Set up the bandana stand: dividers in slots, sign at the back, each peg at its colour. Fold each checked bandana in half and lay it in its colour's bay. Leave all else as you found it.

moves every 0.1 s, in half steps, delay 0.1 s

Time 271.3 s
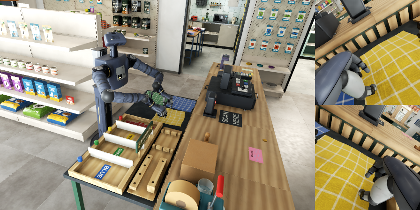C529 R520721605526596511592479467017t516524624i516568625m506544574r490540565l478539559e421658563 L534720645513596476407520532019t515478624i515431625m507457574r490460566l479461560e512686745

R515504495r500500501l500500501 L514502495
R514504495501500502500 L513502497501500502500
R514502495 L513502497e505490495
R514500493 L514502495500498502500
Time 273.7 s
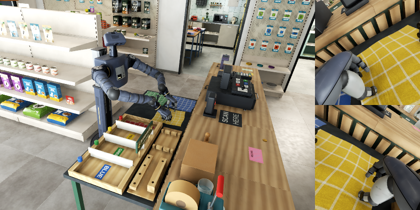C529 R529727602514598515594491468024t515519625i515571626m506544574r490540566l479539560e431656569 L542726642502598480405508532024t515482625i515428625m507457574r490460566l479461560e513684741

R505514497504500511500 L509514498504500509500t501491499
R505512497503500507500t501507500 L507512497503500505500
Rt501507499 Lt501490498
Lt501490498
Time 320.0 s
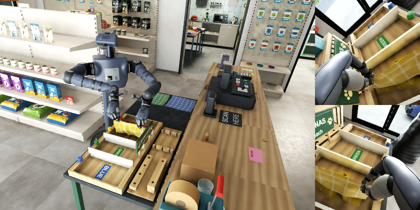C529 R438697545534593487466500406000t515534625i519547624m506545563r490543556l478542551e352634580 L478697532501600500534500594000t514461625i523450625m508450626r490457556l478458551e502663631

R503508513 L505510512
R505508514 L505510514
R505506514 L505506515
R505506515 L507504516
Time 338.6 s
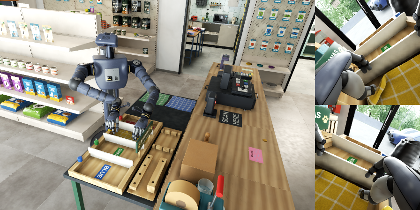C529 R435712534518589459468465412019t515523625i515570626m506544574r490540566l479539559e361646579 L474712521489595471533531589037t515479624i524427625m506427625r490460566l478461559e500679634

L498510508514508503500
L498510508512508501500
L496512507510506500500
L497514505508504502500
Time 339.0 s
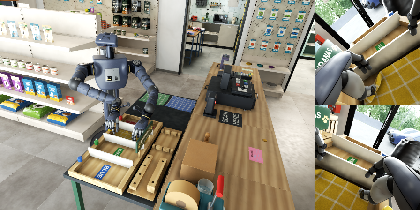C529 R435712534518589459468465412019t515523625i515570626m506544574r490540566l479539559e361646579 L473714523486597480538524589037t515479624i524427625m506427626r490460566l478461559e498677632

L499516504e495494495
L500518502
L502520500
L500522500
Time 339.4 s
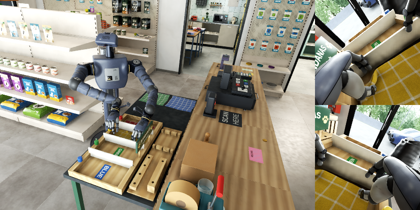C529 R435711534518589459468465412019t515523625i515570626m506544574r490540566l479539559e361646579 L472718524485597484539521590037t515479624i524427625m506427626r490460566l478461559e497676631

L498518500
L500512500
L500506500
L500502500
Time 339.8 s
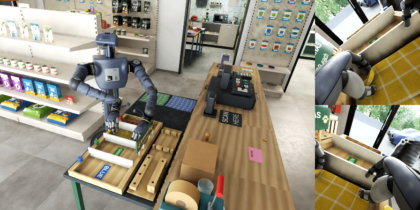C529 R435712534518589459468465412019t515523625i515570626m506544574r490540566l479539559e361646579 L472722524485597484539521590037t515479624i524427625m506427626r490460566l478461559e495678631

hold
hold
Lt500495500i500505500m500505500
hold
Lt500495500i500505500m500506500
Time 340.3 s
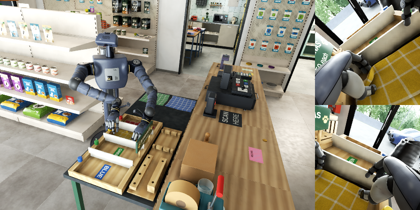C529 R435712534518589459468465412019t515523625i515570626m506544574r490540566l479539559e361646579 L472722524485597484539521590033t515477624i524429625m506429626r490460566l478461559e495678631

Lt500496500i500505500m500506500
Lt500496500i500505500m500506500
Lt500496500i500505500m500506500
Lt500496500i500506500m500506500
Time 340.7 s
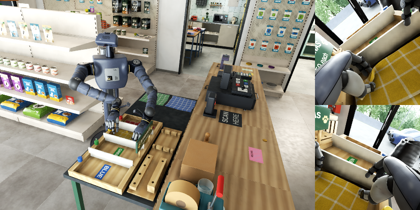C529 R435712534518589459468465412019t515523625i515570626m506544574r490540566l479539559e361646579 L472722524485597484539521590021t515472624i524435626m506437626r490460566l478461559e495678631

Lt500496500i500506500m500506500
Lt500496500i500506500m500506500
Lt500496500i500506500m500506500
Lt500495500i500506500m500506500
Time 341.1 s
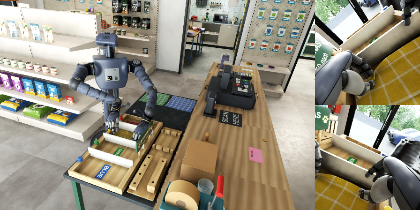C529 R435712534518589459468465412019t515523625i515570626m506544574r490540566l479539559e361646579 L472722524485597484539521590009t515467624i524442626m506444626r490460566l478461559e495678631

Lt500495500i500506500m500506500
Lt500495500i500507499m500506499
Lt500495500i500507498m500505499
Lt500494499
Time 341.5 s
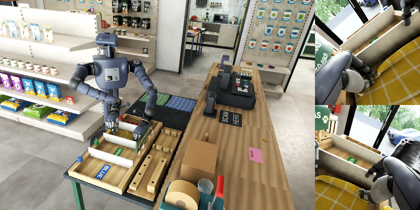C529 R435712534518589459468465412019t515523625i515570626m506544574r490540566l479539559e361646579 L472722524485597484539521590000t515463625i525449626m506450626r490460566l478461559e495678631

Lt500492499i499503499
Lt501489497i498503499m499506497r500500499
Lt502481493i496508497m499510495r500500497l501499498
Lt502475489i495512495m498514492
Lr500500497l501499497
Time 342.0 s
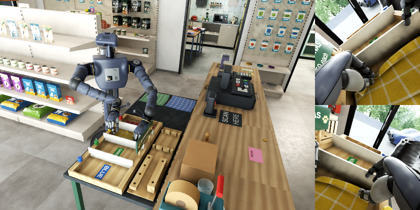C529 R435712534518589459468465412019t515523625i515570626m506544574r490540566l479539559e361646579 L472722524485597484539521590000t515462625i524451625m508450627r490460564l479461558e495678631

Lm497513493r500500497
Lr500500497l500500498
Lr500500497l500500498
Lt502475490r500500497l500500498
Ll500499498
Lr500499498l500499498
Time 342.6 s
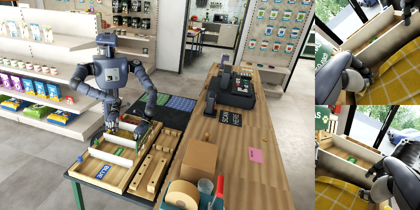C529 R435712534518589459468465412019t515523625i515570626m506544574r490540566l479539559e361646579 L472722524485597484539521590000t516461625i522451625m507452626r490460559l479460554e495678631

Ll500499498
L502498500502500499500r500499498l500499498
L502494500r499499499
L500488500502498500500
L500488502504496501500r499498499
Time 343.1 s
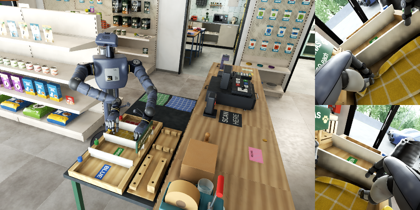C529 R435712534518589459468465412019t515523625i515570626m506544574r490540566l479539559e361646579 L473721524485598485539520590000t516461625i522450625m507452626r490459557l478458551e495677631

L501486502
L502486500504498501500
L502486500504496501500
L502484500504496499500
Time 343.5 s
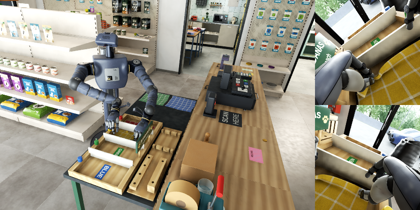C529 R435712534518589459468465412019t515523625i515570626m506544574r490540566l479539559e361646579 L473719524485598487537518591000t516461625i522450625m507452626r490457556l478458551e496676631

L502484500504496499500
L502486500
L500488502504498501500
L502488500
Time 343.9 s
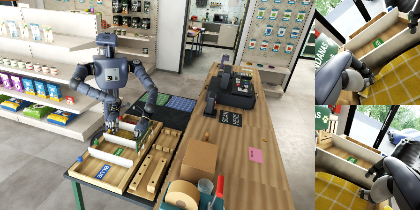C529 R435712534518589459468465412019t515523625i515570626m506544574r490540566l479539559e361646579 L473716524485598489535516592000t516461625i522450626m507452626r490457556l478458551e496674630

L500490500502498500500
hold
hold
hold
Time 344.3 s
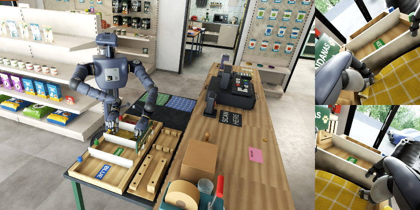C529 R435712534518589459468465412019t515523625i515570626m506544574r490540566l479539559e361646579 L473714524485598490533514593000t516461625i522450626m507452626r490457556l478458551e496672630

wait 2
R500502500501498502500t500496500i500504500
R501504502501494504500
R503506505500488508500
R503506505500484510500
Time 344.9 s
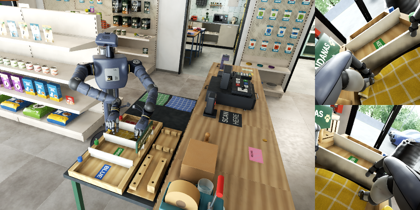C529 R435712535517590460472465411024t515520624i516573626m506544574r490540566l479539559e361646579 L473714524485598490533514593000t516461625i522450626m507452626r490457556l478458551e496672630

R503508507502484511500
R503510507502482511500
R503510507501482513500
R501510506501482513500
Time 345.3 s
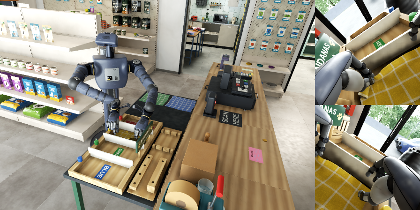C529 R436714536514591462487464408025t515519624i515574626m506544574r490540566l479539559e360645579 L473714524485598490533514593000t516461625i522450626m507452626r490457556l478458551e496673630

R503510507502484511500
R501510504500488508500
R501512502501492506500
R501516502
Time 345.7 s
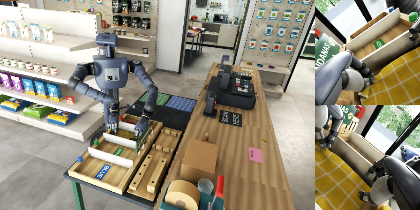C529 R436716537511593464499464407025t515519624i515574626m506544574r490540566l479539559e359644579 L473714524485598490533514593000t516461625i522450626m507452626r490457556l478458551e496673630

R500516502
R500516500t500497500i500503500
R500514500t500496500i500505500
R500512500e504500501
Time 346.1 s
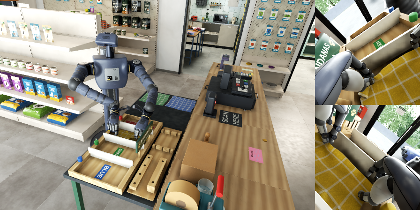C529 R436720537511593464500464407027t515518624i515575626m506544574r490540566l479539559e360646579 L473714524485598490533514593000t516461625i522450626m507452626r490457556l478458551e496673630

R501508502502500500500
R503504503504500499500
R503504503506500499500
R501502502508500500500t500495500i500503500
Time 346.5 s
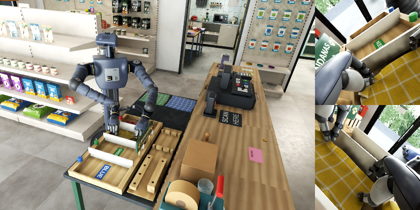C529 R437721538511593466500466406030t515516624i515579626m506544574r490540566l479539559e360646579 L473714524485598490533514593000t516461625i522450626m507452626r490457556l478458551e496673630

R503502505508500500500t500493500i499504500
R503502505508500500500t500492500
R503502503510500500500t500493500
R502504500514500501500t500494500
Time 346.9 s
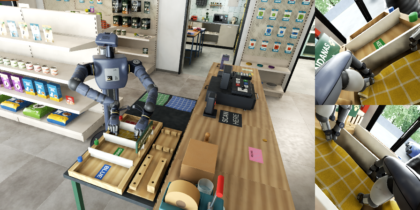C529 R437722539511595472500472404035t515513624i515582626m506544574r490540566l479539559e360646579 L473714524485598490533514593000t516461625i522450626m507452626r490457556l478458551e496673630

R500504498516500500500t500495500
R501504496516500500500
R501506496516500500500
R502504499516500500500
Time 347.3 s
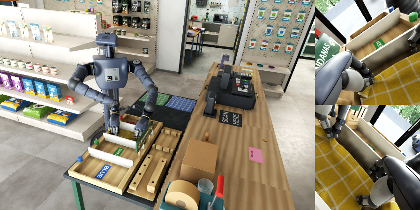C529 R438723539511598484500484401039t515509624i515582626m506544574r490540566l479539559e359646579 L473714524485598490533514593000t516461625i522450626m507452626r490457556l478458551e496673630

R502504500515500499500
R500502498508500500500t501500500
Rt500502500e502494500
Rt500503500
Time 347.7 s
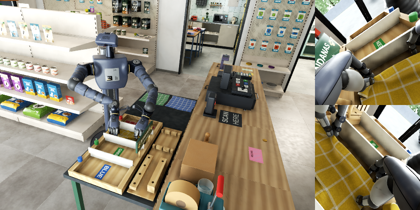C529 R438723539511599493500493400040t515508624i515582626m506544574r490540566l479539559e358646579 L473714524485598490533514593000t516461625i522450626m507452626r490457556l478458551e496673630

R502498500500500500500
Rt500502500
hold
R498500500
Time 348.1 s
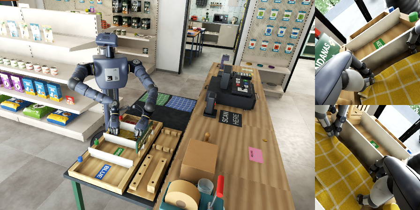C529 R438723539511599493500493400037t515511624i515582626m506544574r490540566l479539559e359646579 L473714524485598490533514593000t516461625i522450626m507452626r490457556l478458551e496673630

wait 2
R500496498
R499492498t500504500i500497499
Rt500505500i500496499
Ri500495500
